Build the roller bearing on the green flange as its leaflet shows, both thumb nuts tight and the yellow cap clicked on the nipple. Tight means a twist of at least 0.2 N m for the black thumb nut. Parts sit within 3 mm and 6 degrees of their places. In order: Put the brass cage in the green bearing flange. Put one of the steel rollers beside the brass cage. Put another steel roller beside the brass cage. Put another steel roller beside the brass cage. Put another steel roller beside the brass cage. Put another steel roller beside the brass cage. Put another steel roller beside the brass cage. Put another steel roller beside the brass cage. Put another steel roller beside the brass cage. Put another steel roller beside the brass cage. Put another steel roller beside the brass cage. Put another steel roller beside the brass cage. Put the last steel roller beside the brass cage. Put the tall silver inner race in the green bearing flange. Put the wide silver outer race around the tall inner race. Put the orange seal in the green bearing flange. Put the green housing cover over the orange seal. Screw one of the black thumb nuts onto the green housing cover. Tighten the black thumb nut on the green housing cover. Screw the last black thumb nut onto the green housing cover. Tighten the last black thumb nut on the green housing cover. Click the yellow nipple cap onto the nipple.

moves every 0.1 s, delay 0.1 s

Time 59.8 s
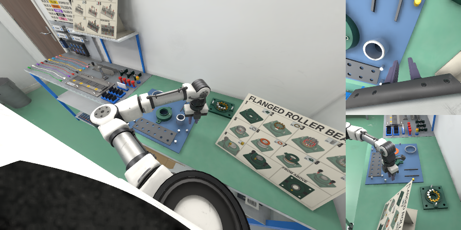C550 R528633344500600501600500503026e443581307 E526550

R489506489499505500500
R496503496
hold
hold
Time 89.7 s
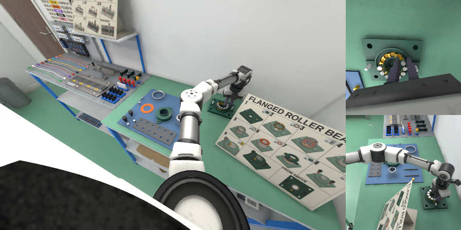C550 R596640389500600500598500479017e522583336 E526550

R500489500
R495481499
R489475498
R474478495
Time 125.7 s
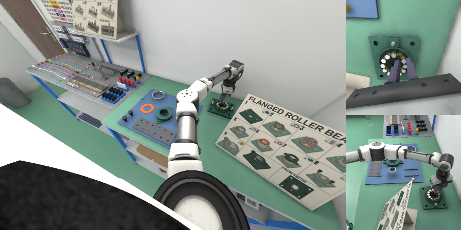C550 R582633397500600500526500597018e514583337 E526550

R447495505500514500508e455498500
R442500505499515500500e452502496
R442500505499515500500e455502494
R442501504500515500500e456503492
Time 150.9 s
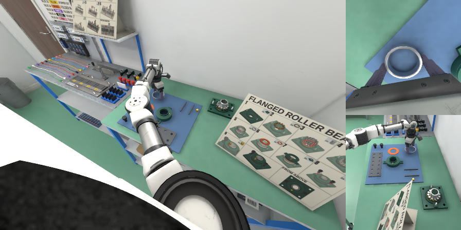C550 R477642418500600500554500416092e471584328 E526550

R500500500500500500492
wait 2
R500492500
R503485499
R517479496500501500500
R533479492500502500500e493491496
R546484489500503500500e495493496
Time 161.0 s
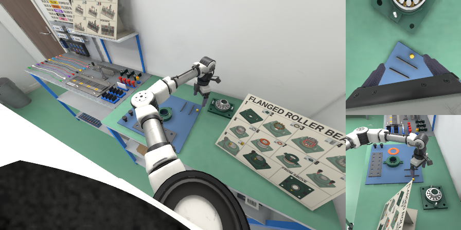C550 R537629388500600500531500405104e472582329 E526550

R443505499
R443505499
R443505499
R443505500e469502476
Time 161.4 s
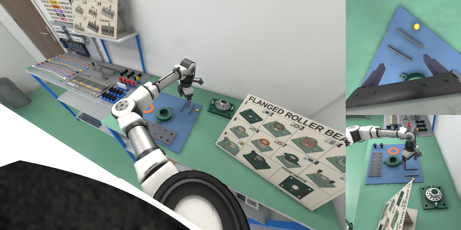C550 R513631388500600500531500405104e457584320 E526550

R443505500e472500477
R443504499e474499477
R443505499e477502478
R443505499e479502478
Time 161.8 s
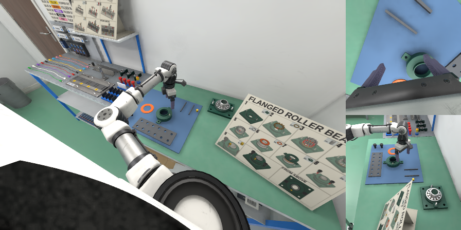C550 R490633388500600500531500405104e446584310 E526550

R443505499e481503478
R443506499e484502481
R445508500e486500482
R451510500
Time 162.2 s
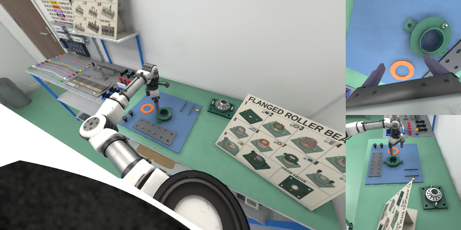C550 R469636388500600500531500405104e439585302 E526550

R466512500
R482512499
R494507500
hold
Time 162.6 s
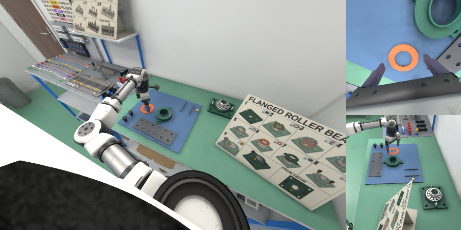C550 R460640387500600500531500405104e437587300 E526550

hold
R500500500
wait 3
R500506500
R500511499
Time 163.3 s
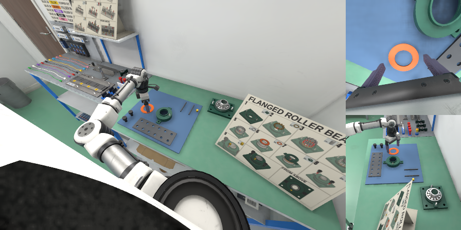C550 R460640388500600500531500405104e438587300 E526550

R500515499
R500514500
R500509500
hold
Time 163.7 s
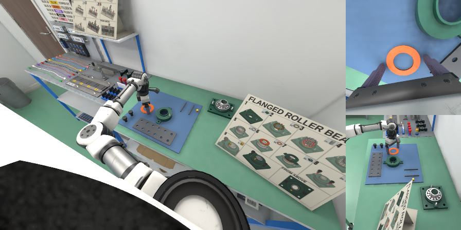C550 R460646387500600500531500405104e438590299 E526550

hold
R500500500500500500478
hold
hold
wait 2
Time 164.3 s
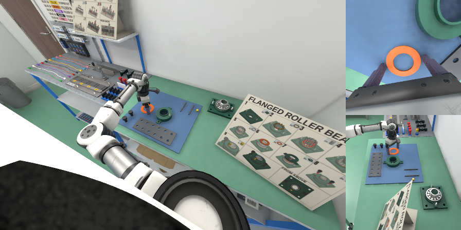C550 R460646387500600500531500405088e438590299 E526550

hold
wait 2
R500491500
R502483500
R513476500e500486502
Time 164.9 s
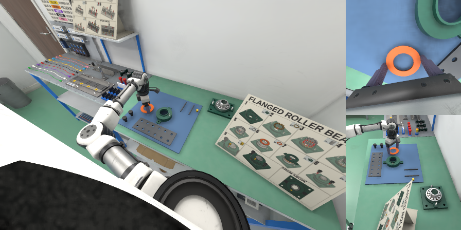C550 R460642387500600500531500405088e438589299 E526550

R528476501
R543481501
R553489501
R557494501e515498518
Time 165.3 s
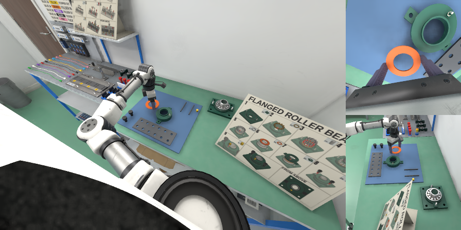C550 R476635388500600500531500405088e441585304 E526550

R558496501e517498519
R558495501e519497520
R558496501e523498523
R557496501e525499523
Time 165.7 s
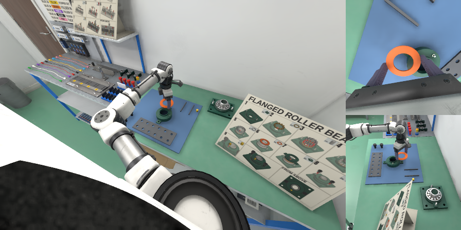C550 R499633388500600500531500405088e449584313 E526550

R557495501e527497523
R558495501e530498523
R558495501e531496522
R558496500
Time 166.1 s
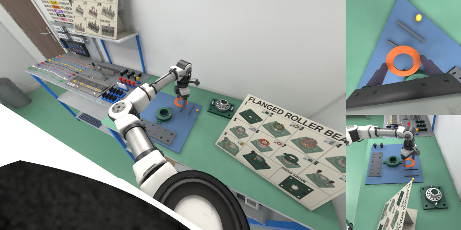C550 R526631388500600500531500405088e461583323 E526550

R557495501
R557495501
R558496501e541496518
R558496501e544493517
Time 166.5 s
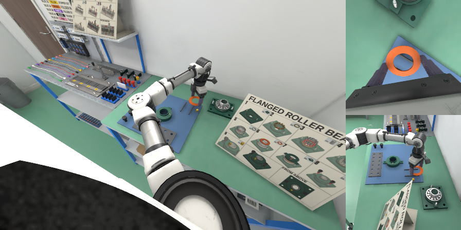C550 R547629388500600500531500405088e478582331 E526550

R557496501e544493514
R557496501e547496512
R557496501e549494510
R557497500
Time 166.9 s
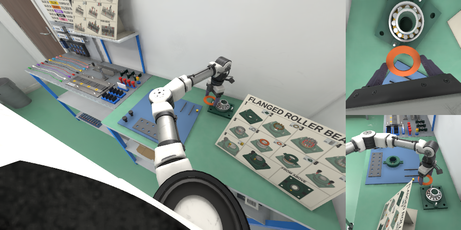C550 R574627388500600500531500405088e497579336 E526550

R552500500
R539503501
R523508501
R509507500
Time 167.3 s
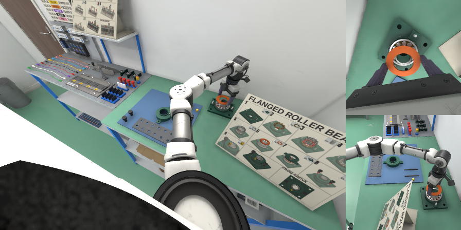C550 R588629389500600500531500405088e513579337 E526550

hold
R500500500
hold
hold
hold
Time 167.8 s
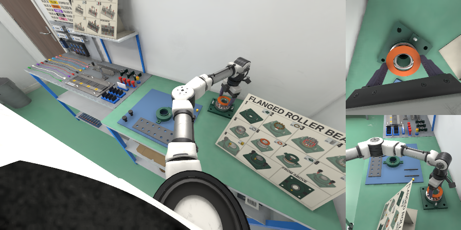C550 R588629388500600500531500405088e514579337 E526550

hold
R500501500
R500503500
R500505500
R500506500
R501505500
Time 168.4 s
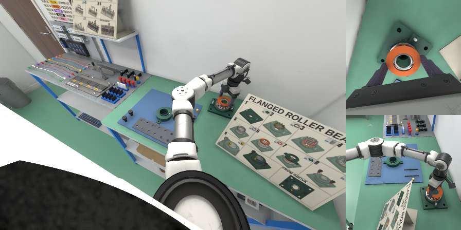C550 R588631388500600500531500405088e514580337 E526550

hold
R501501500
R501501500
R501502500
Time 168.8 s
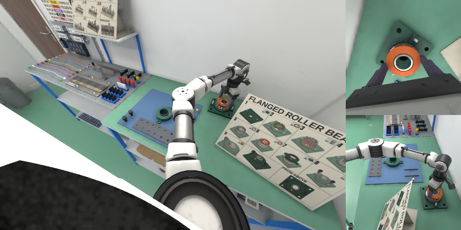C550 R588632388500600500531500405088e514581337 E526550

R500504500
R500505500
R499506500
R499506500
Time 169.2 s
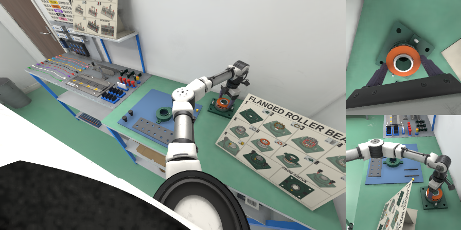C550 R588634388500600500531500405088e514582337 E526550

R499506500
R500506500
R500506500
R500506500
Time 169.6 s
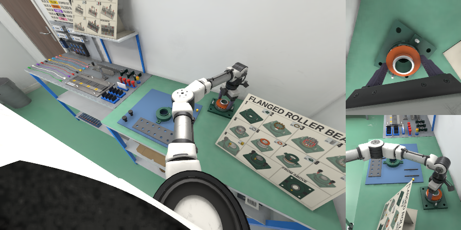C550 R588636388500600500531500405088e514583337 E526550

R500504500
R500503500e499497500
R500502500
hold
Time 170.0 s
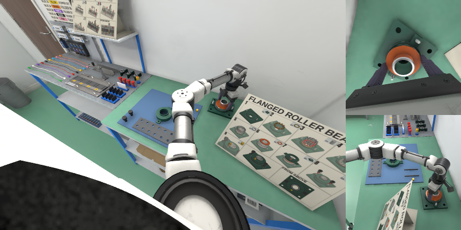C550 R588638389500600500531500405088e514583337 E526550

hold
R500500500
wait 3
R500500500500500500514
R500500500500500500510
hold
hold
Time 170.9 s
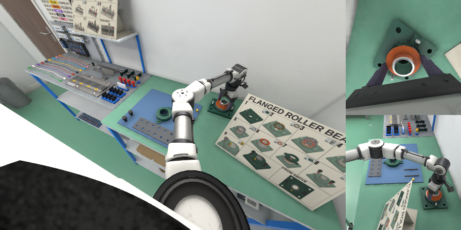C550 R588637389500600500531500405097e513583337 E526550

hold
hold
R500497500
R500490500
R499482500
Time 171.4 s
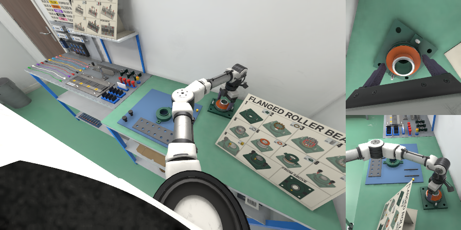C550 R588636388500600500531500405098e513582337 E526550

R496474499
R487473498
R469480495500501500500e468490500
R453490492500501500476
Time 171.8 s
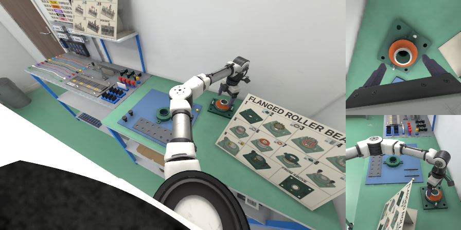C550 R579626387500600500530500405098e507578337 E526550

R444498490500502500500
R443501490
R442503490e445503486
R442503489499501500500
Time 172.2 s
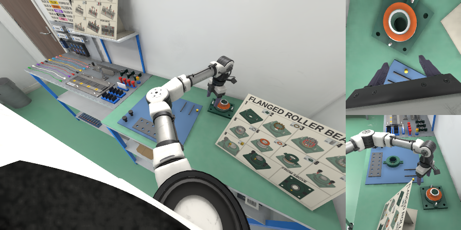C550 R556626383500600501529501404074e484580333 E526550

R441503489499502500500
R442503489499502500500
R442502490e454502475
R442502490500501501500
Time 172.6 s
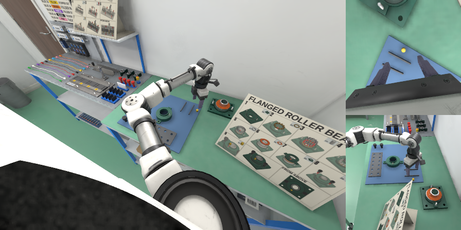C550 R535627379501600500527500404074e464581324 E526550

R442502489500502501500
R443502490
R442503490499502500500e465504468
R443503490e468502468
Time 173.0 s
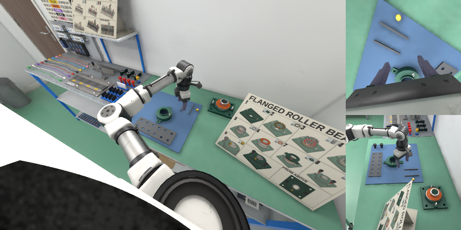C550 R508628375500600500524500403074e447584312 E526550

R444503490500501500500e471501468
R451505490500501500500e476502471
R464506493
R479507496
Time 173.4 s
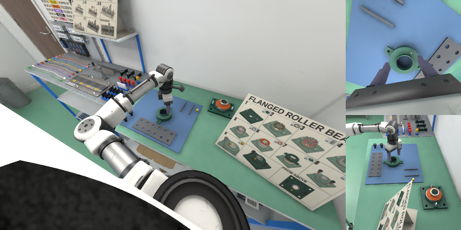C550 R491630372501600500523500403074e437584300 E526550

R491504499
hold
hold
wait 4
R501508500
